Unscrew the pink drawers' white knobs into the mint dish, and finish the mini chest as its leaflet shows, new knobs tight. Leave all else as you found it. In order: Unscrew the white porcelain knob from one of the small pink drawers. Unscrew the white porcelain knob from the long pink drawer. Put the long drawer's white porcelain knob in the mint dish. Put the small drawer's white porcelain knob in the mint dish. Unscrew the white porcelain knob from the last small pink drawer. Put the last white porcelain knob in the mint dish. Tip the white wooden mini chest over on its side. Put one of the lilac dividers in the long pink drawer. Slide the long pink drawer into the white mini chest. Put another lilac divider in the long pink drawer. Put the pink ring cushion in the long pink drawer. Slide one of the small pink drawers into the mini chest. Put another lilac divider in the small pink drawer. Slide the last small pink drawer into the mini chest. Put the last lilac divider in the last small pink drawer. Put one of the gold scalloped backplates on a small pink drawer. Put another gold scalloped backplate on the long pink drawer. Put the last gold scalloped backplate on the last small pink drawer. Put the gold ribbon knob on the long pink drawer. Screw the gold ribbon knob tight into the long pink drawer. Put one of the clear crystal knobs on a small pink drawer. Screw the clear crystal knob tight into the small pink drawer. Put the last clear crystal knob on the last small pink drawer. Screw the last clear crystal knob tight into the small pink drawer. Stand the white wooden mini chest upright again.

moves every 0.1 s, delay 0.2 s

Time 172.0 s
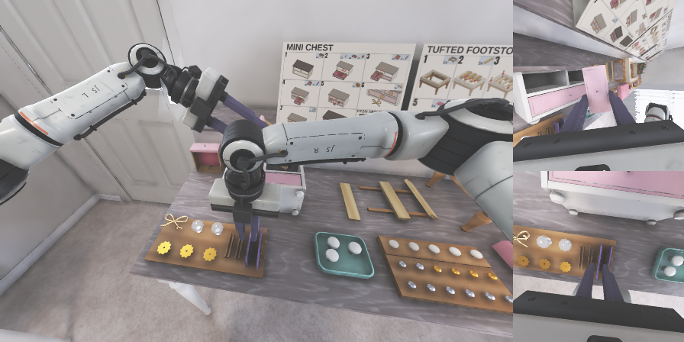C542 R495603303500600500599500487018e570531302 L502558348582557500557418500049e401541292 E500542

R500509501
R501518501
R501520501501500500500
R501518500
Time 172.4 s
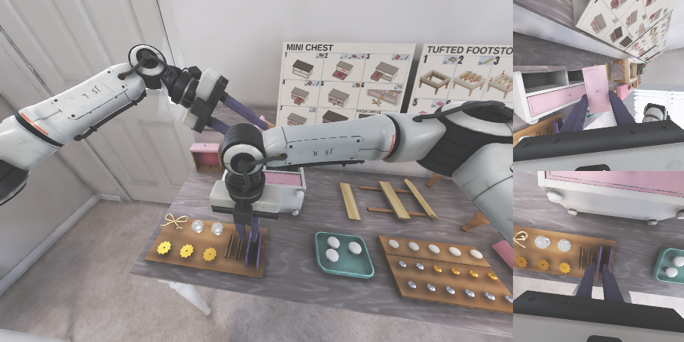C542 R495606304500600499599500487018e570532303 L502558348582557500557418500049e401541292 E500542

R500517499
R500515500
R500509500
hold
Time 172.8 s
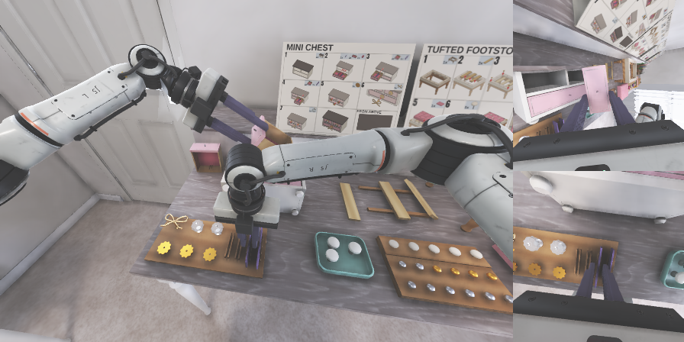C542 R495614304500600500599500487018e570536303 L502558348582557500557418500049e401541292 E500542

hold
R500499500500500500482
hold
hold
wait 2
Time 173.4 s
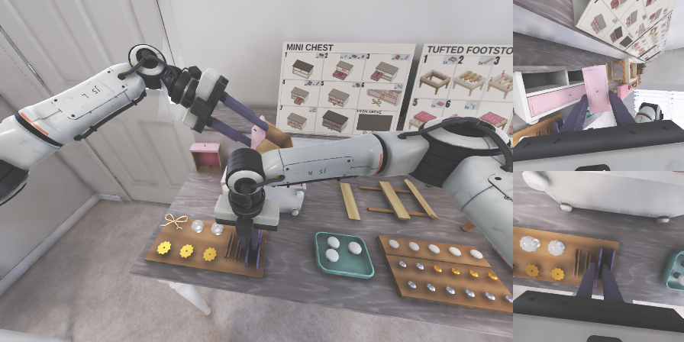C542 R496615304500600500599500487008e570537303 L502558348582557500557418500049e401541292 E500542

hold
R500487500
R500473500e501482499
R500467500
